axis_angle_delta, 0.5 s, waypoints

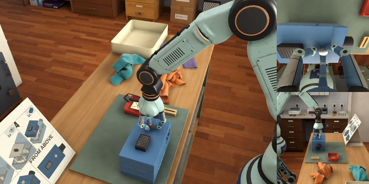R 417 8 944, -1 -1 -100, -38 -93 1, 19, tips 0 -17 146, 16 8 147, -15 9 146. Base. Camera 136 634 1679, 36 -68 -64, -89 -45 -2

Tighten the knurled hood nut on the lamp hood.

position: 0.1 0.0 0.1; rotation: 0.00 0.00 -1.00 44.7; gripper: 0.4; thumb: 0.0 1.5 -0.8; index: -2.2 -0.9 -1.2; middle: 2.1 -1.0 -1.2
base: 0.0 0.0 0.0
